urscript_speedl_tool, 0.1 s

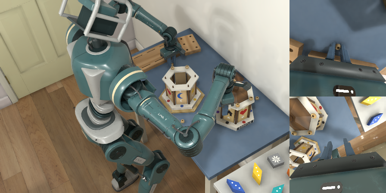R 183 1171 947, 0 100 0, 14 0 -99, 36. L -15 1399 1478, -1 100 0, -85 -1 -52, 17. Base. Camera 1413, -9 74 66, 99 12 0

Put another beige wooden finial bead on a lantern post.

speedl(in_tool([0.000, 0.000, 0.000, 0.00, 0.00, 0.00]), a=5) # right
rq_move(171) # right
speedl(in_tool([0.000, 0.001, -0.095, 0.00, 0.00, 0.00]), a=5) # left
rq_move(238) # left
set_base([0.000, 0.000, 0.00])
